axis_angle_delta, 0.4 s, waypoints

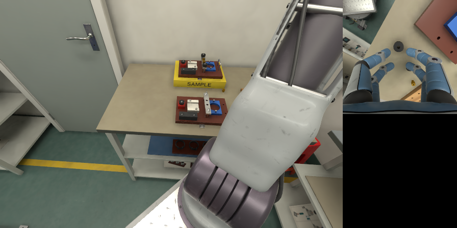R 402 -401 50, 1 -1 -100, 100 -6 1, 33, tips 18 -27 146, 18 22 146, -18 21 146, -18 -22 146. Base. Camera 287 141 543, 53 -42 -74, -63 -78 0

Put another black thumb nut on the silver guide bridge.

position: -0.3 0.0 -0.6; rotation: -0.09 0.12 0.99 2.2; gripper: 3.2; thumb: 0.0 0.3 0.0; index: 0.0 0.2 0.0; middle: 0.0 0.3 0.1; ring: 0.0 -0.2 0.1
base: 0.0 0.0 0.0
